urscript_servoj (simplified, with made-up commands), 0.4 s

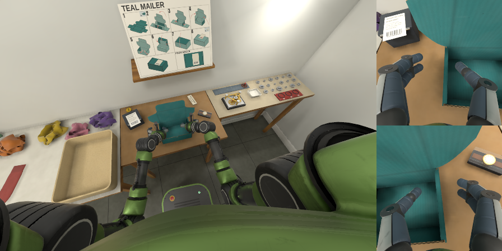R joints -6 -5 104 43 -62 70, 577 -110 79, 68 2 -73, 3 -100 0, 71, tips 0 -45 146, 12 43 147, -12 44 147. L joints -14 -11 113 26 -54 80, 550 113 107, 75 15 -64, 7 -99 -15, 64, tips 0 41 146, 12 -40 147, -12 -40 147. Torso joints 661. Base. Camera 99 -13 851, 51 -10 -86, -19 -98 0
right: servoj([-0.1046, -0.0904, 1.8197, 0.7489, -1.0763, 1.2245])
right: rq_move(111)
right: set_thumb([0.000, -0.045, 0.146])
right: set_index([0.012, 0.043, 0.147])
right: set_middle([-0.012, 0.044, 0.147])
left: servoj([-0.2385, -0.2001, 1.9792, 0.4529, -0.9430, 1.3884])
left: rq_move(126)
left: set_thumb([0.000, 0.041, 0.146])
left: set_index([0.012, -0.040, 0.147])
left: set_middle([-0.012, -0.040, 0.147])
set_torso([0.661])
set_base([0.000, 0.000, 0.0000])

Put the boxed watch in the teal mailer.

right: servoj([-0.0237, -0.1158, 1.9445, 0.7357, -1.1729, 1.3163])
right: rq_move(0)
right: set_thumb([0.000, -0.074, 0.146])
right: set_index([0.012, 0.073, 0.147])
right: set_middle([-0.012, 0.073, 0.147])
left: servoj([-0.1958, -0.2382, 2.1199, 0.3719, -1.1839, 1.1595])
set_base([0.000, 0.000, -0.0001])
